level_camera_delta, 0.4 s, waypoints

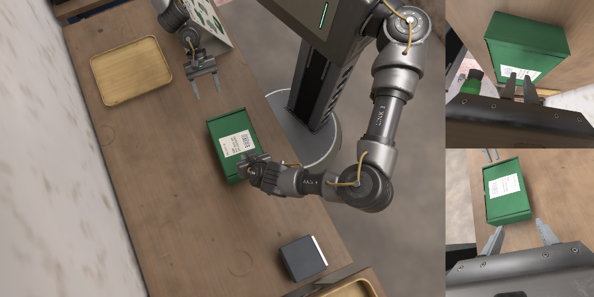R -125 1156 639, 20 77 -61, -95 0 -32, 66. L 7 1193 406, -25 78 57, -94 -6 -33, 16. Base. Camera 1325, -6 94 35, 100 6 0

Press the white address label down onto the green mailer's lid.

R499500500 L479535548504501497500 B500500500
